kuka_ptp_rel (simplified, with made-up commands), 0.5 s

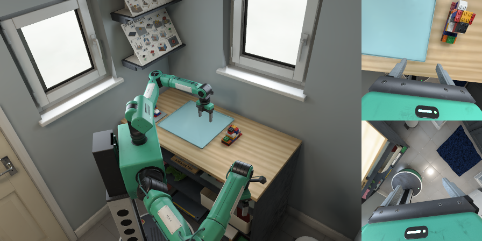R joints 133 71 -114 120 -71 98 -132, 447 -366 272, 0 0 -100, 0 -100 0, 110. L joints 118 68 -109 118 102 -92 83, 484 351 210, -1 0 -100, 56 -83 -1, 80. Torso joints 612. Base. Camera 123 -1094 1374, 11 78 -62, 98 -20 -8

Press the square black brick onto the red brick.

END
